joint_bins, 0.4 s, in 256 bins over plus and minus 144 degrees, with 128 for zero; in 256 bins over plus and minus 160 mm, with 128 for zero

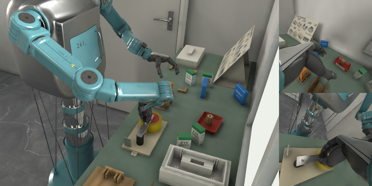R joints 64 11 -77 54 99 -86 -102, 436 -55 107, 0 -1 -100, -76 65 -1, 23, tips 15 27 124, 25 63 125, 7 65 125. L joints 2 47 -36 130 -20 -63 134, 443 222 193, 65 -50 -58, -61 -79 0, 79, tips 15 0 125, 21 -94 126, 4 -94 126. Torso joints 426. Base. Camera 774 -898 846, -33 76 -56, 91 41 2

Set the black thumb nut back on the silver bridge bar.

127 127 128 126 128 128 127 20 128 128 128 128 128 128 128 128 128 128 128 128 128 128 128 128 211 128 128 128 128 128 128 128 128 128 128 128 128 128
